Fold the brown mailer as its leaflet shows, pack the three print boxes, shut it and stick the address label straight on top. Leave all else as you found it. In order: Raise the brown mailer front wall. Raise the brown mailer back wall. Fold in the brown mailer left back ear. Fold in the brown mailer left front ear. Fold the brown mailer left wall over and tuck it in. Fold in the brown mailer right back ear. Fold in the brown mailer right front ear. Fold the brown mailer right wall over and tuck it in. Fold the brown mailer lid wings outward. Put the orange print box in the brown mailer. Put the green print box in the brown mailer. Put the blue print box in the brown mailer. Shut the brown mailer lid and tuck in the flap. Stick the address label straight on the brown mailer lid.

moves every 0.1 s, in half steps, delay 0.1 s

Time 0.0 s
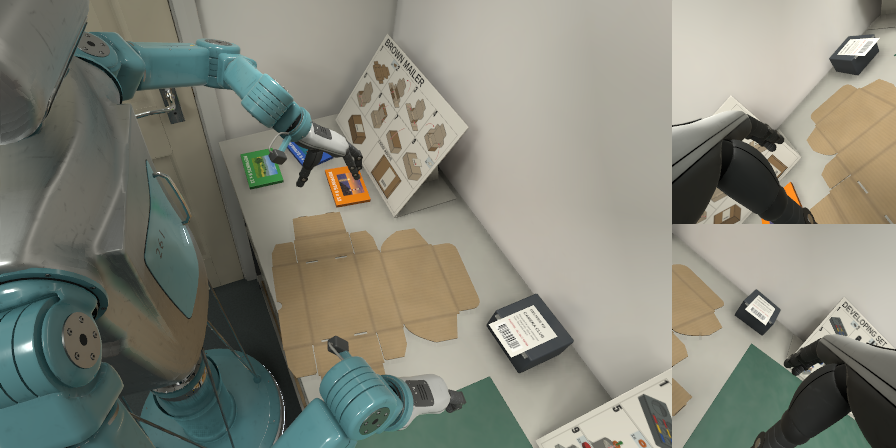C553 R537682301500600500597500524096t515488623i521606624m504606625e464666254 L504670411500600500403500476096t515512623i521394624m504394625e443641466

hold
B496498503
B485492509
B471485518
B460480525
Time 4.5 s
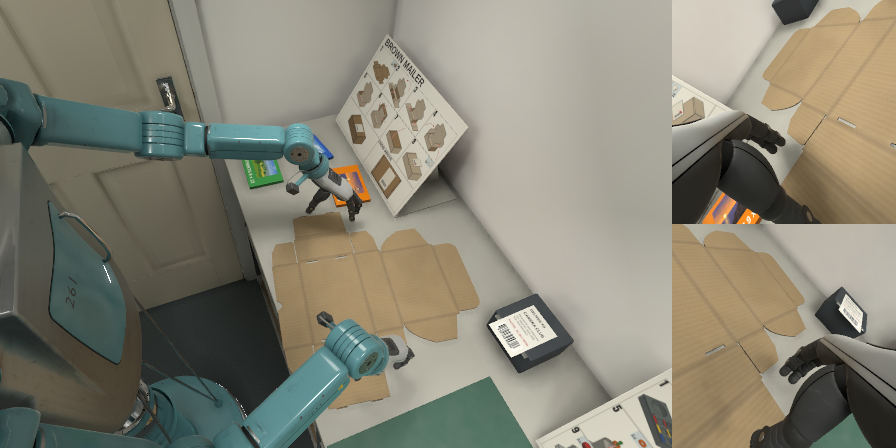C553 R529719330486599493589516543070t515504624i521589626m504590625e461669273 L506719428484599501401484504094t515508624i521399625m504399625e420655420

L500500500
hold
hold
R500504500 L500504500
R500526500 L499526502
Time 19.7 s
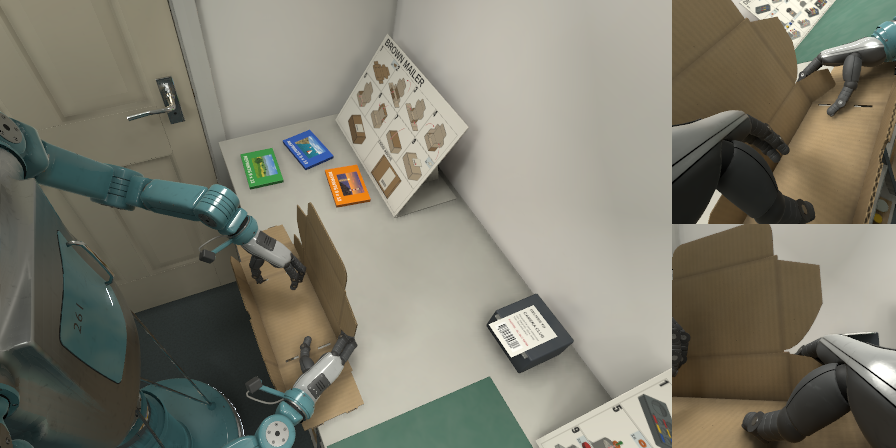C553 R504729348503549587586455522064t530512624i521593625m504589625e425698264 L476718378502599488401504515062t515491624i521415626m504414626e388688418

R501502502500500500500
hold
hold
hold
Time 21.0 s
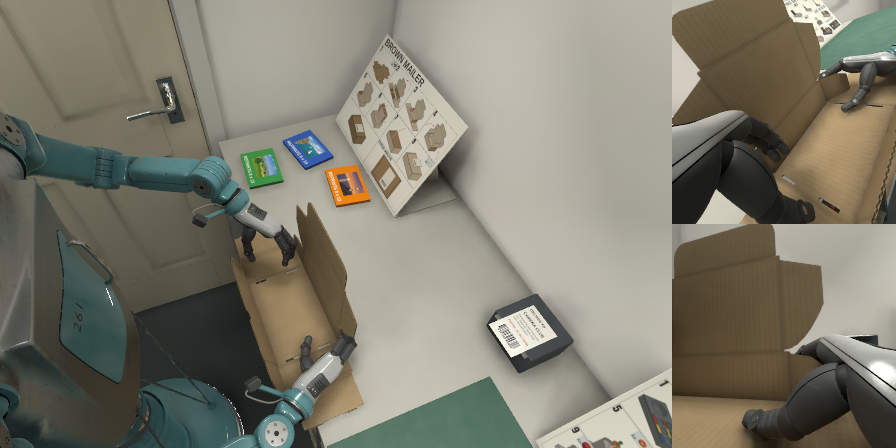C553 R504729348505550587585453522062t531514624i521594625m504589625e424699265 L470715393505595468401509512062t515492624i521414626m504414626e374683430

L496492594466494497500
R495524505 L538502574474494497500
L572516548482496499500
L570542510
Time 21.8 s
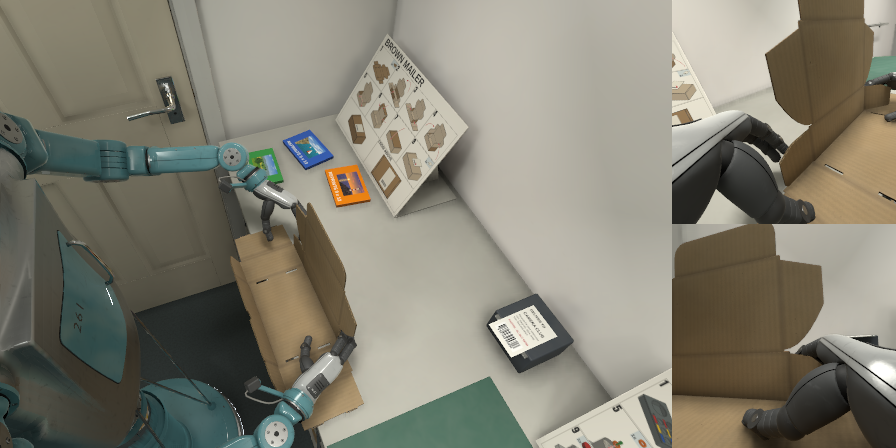C553 R503729348505550587585453522062t532515624i521594625m504589625e423699265 L476723410509584446401515506062t515492624i521414625m504414626e376681432

L458500464529516493500i500502500
L473498460534516490500
L486496461536514491500
L496498460536512491500i501503500
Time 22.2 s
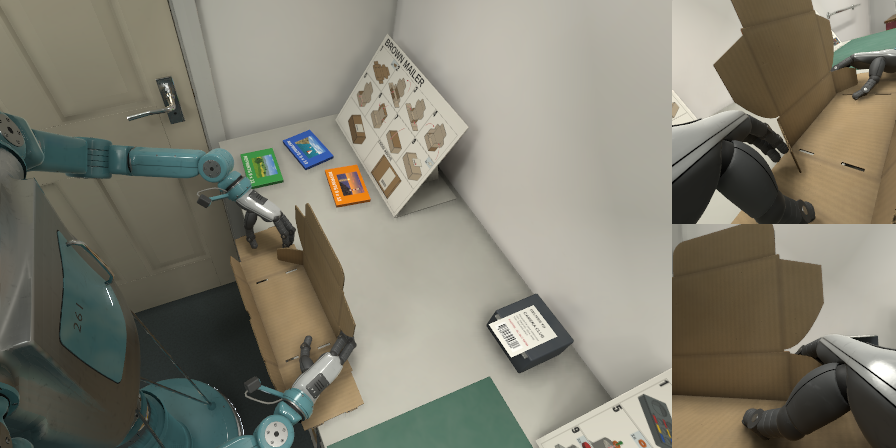C553 R503729348505550587585452522062t532515624i521594625m504589625e423699265 L469723404509592462403517518063t515492624i521413625m504414626e370681433

L505498460536508489500
L513498458535506485500
L520500458536504483500
L527502462534502480500i500499500
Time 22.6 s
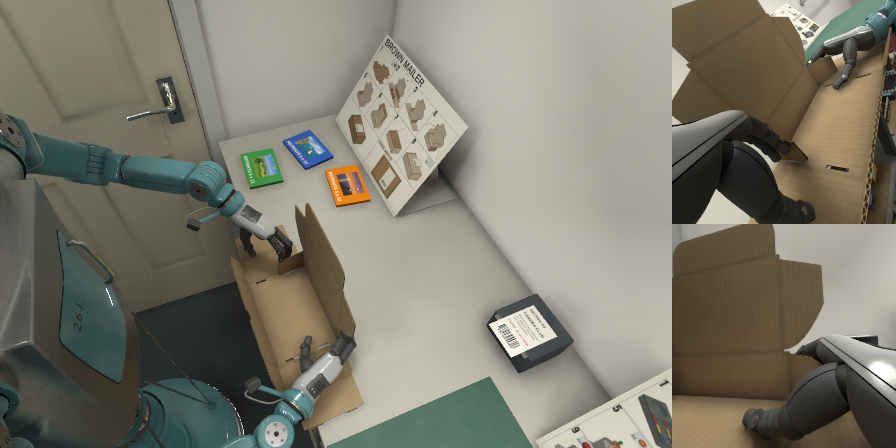C553 R503729348505550587585452522062t532515624i521594625m504589625e423699265 L469722396515598486406519528061t515492624i521416625m504414626e370683430

L532504465534502480500
L539506469534498480500i500498500
L538500475530496481500
L498478483517496490500
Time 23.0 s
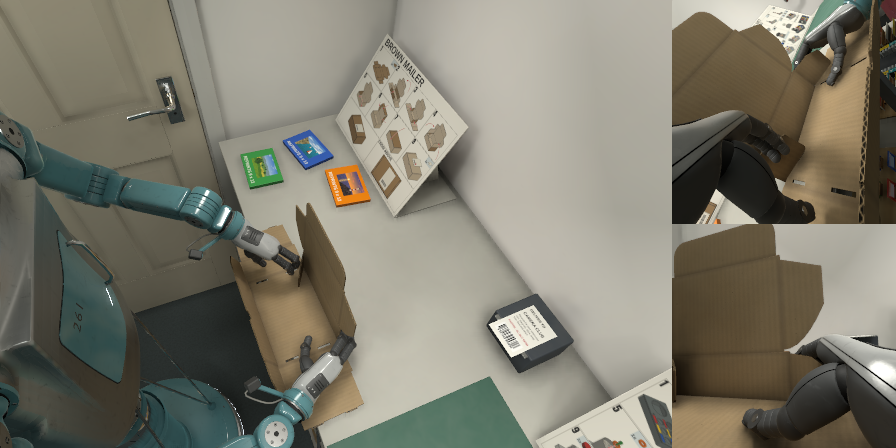C553 R503729348505550587585453522062t532515624i521594625m504589625e423699265 L476723390529595511409524534061t515492624i521415625m504415626e374690419

L454456494501496502500
L434450501484492521500
L432460500471488532500e488494513
L431478496469486531500e478498505
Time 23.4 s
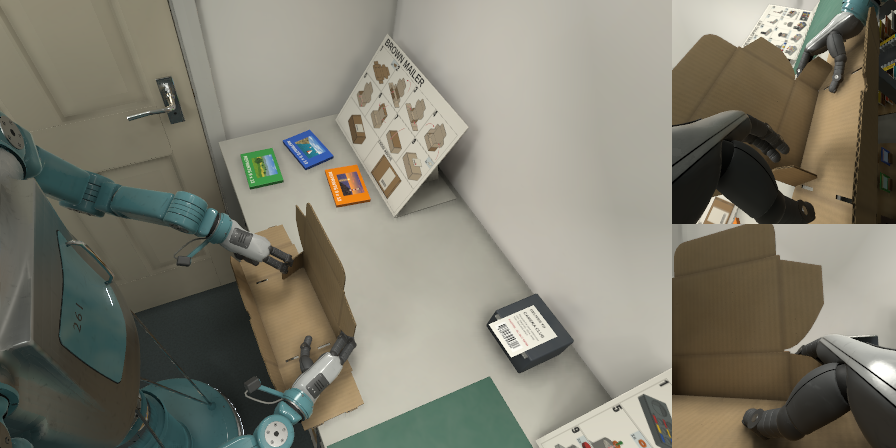C553 R503729348505550587585452522062t532515624i521594625m504589625e423699265 L468714387524596512407520530062t515492624i521414625m504414626e370691418

L423498492474486526500
L422524490483486510500
L431548486491488494500
L470568496502502478500
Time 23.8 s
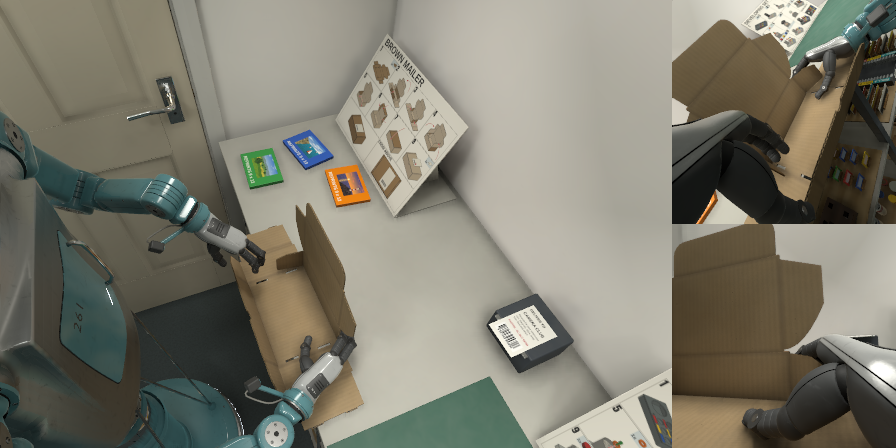C553 R503729348505550587585453522062t532515624i521594625m504589625e424699265 L451715384512599498402513517062t515492624i521414625m504414626e355691416

L511572511506518469500
L530546518504538476500
L530510518501552490500
L528492518499556498500
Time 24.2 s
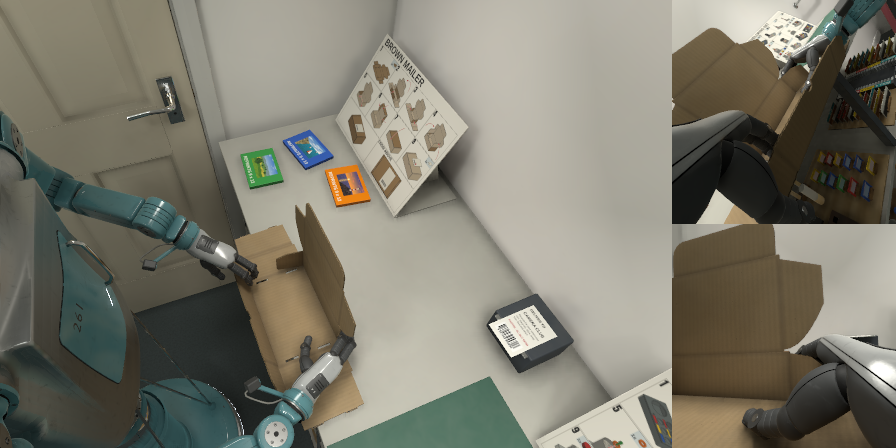C553 R503729348505550587585452522061t532515624i521594625m504589625e423699265 L452726385528596498409527530062t515492624i521414625m504414626e350687421

L528490518496556501500
L527492515495552503500
L529496514496546507500
L531498506498546508500
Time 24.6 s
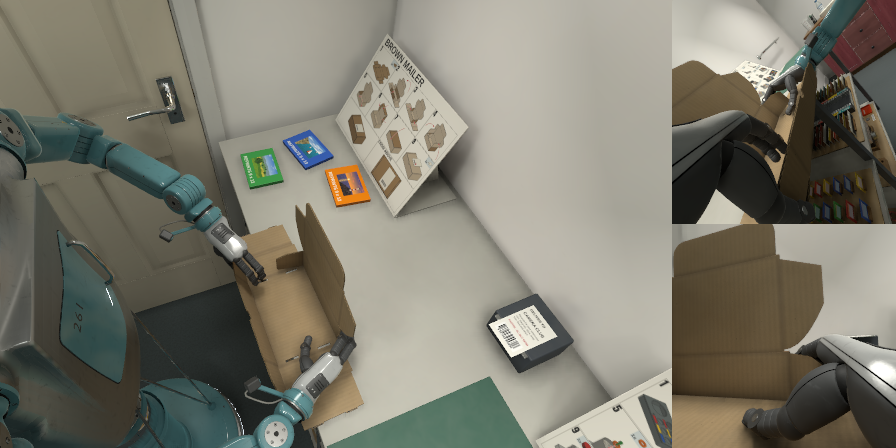C553 R503729348505550587585453522061t532515624i521594625m504589625e423699265 L457725387526596485428529563062t515492624i521414625m504414626e366671442

L535496499496546507500
L543494487498546508500
L552496475500540508500
L556498455502522515500
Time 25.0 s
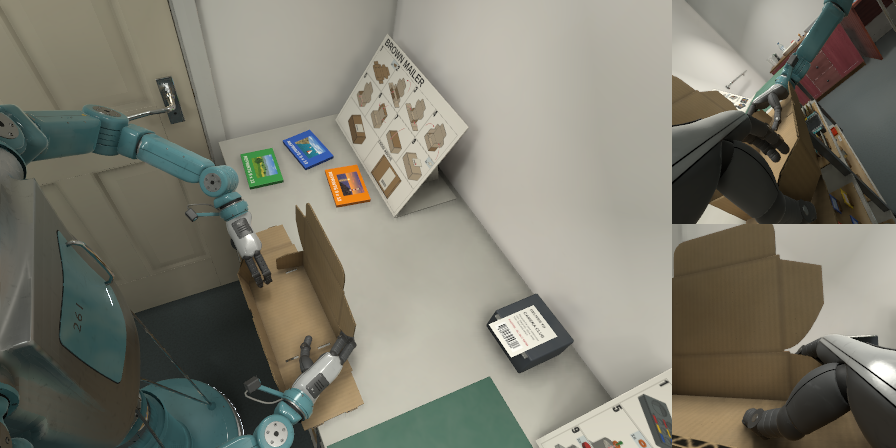C553 R503729348505550587585453522061t532515624i521594625m504589625e423699265 L463724387514596478450527582063t516492624i521414625m504414626e382669442

L553502440505498522500
L539506438506478522500
L519510445506464518500
L501514451503456511500
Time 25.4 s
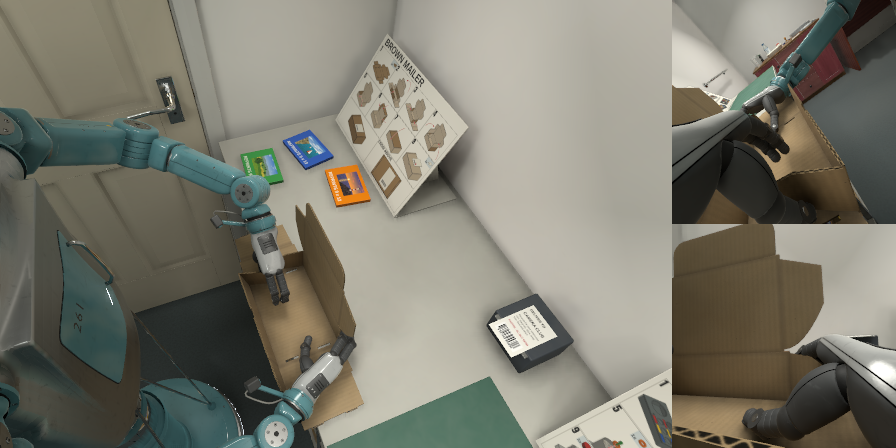C553 R503729348505550587585453522061t532515624i521594625m504589625e423699265 L473724376500598480449518584064t515493624i521414625m504414626e399671434

L495512457502458507500
L523494469501472502500t500498501
L556468486t501498501
L547436509498496501500
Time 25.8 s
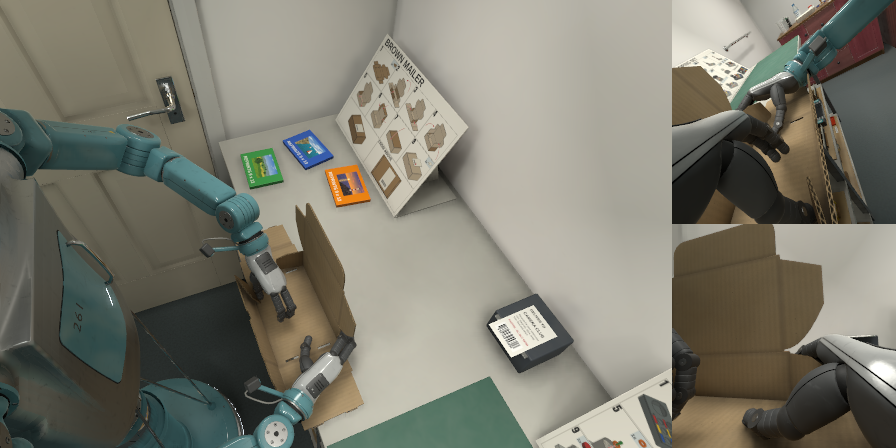C553 R503729348505550587585452522061t532515624i521594625m504589625e424699265 L475726366500598482428512568063t514492624i521414625m504414626e399673432

L511420528495496503500t501500500
L468442551485480508500
L441476567474464514500
L426496575464454517500
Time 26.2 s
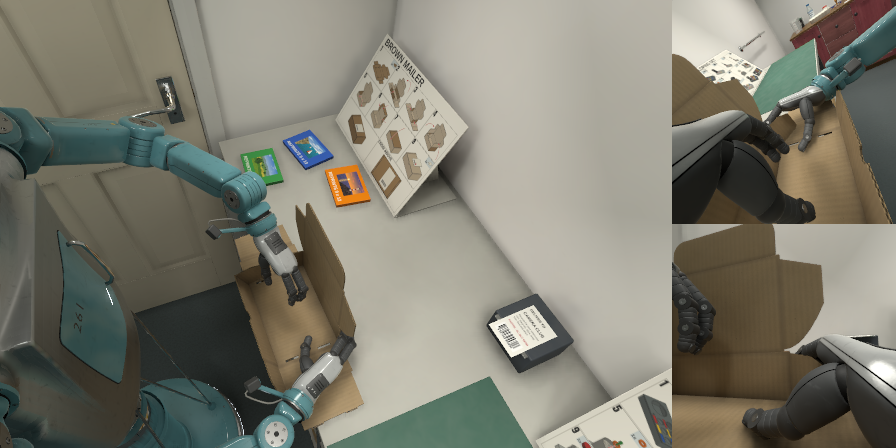C553 R503729348505550587585453522061t532515624i521594625m504589625e423699265 L478712371499597477422513562062t515491625i521414625m504414626e400669436

L421502578462452519500
L419502578463452521500
L422502576463450521500
L422500574461450521500e393432536
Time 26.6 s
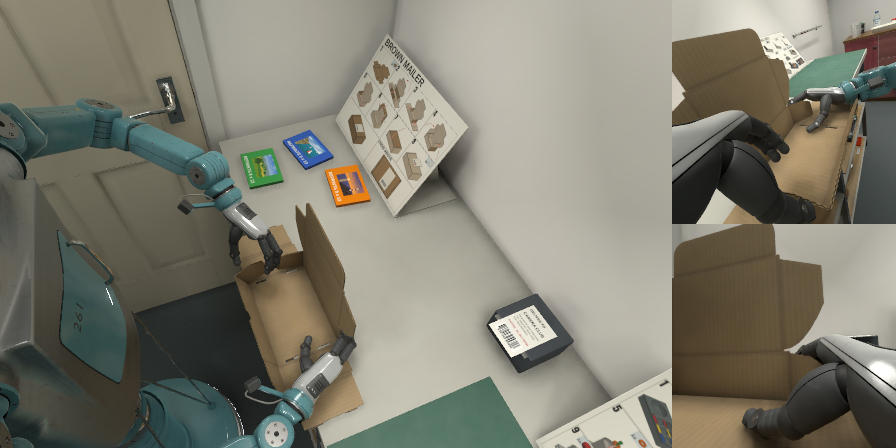C553 R503729348505550587585453522061t532515624i521594625m504589625e424699265 L459710388500586449403513523062t515491625i521414625m504414626e368662448

L428500570464454519500
L457500546478470513500
hold
hold
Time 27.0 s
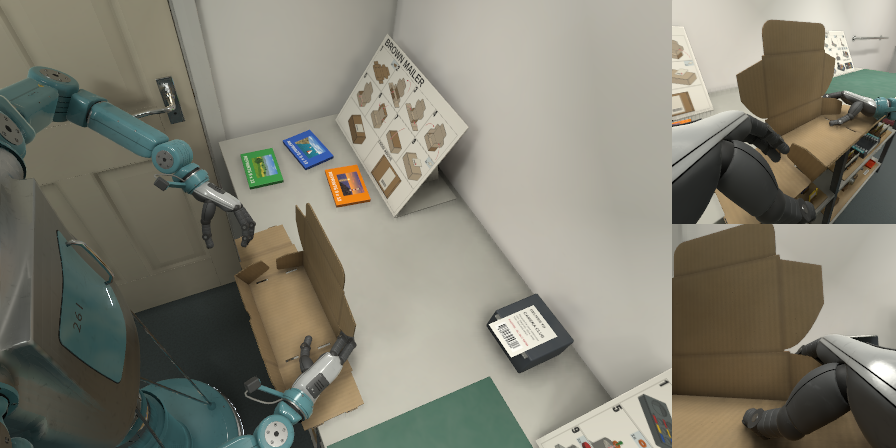C553 R503729348505550587585452522061t532515624i521594625m504589625e424699265 L447710398507575434400504494062t515492625i521414625m504414626e355652452

hold
hold
hold
L502504501
hold
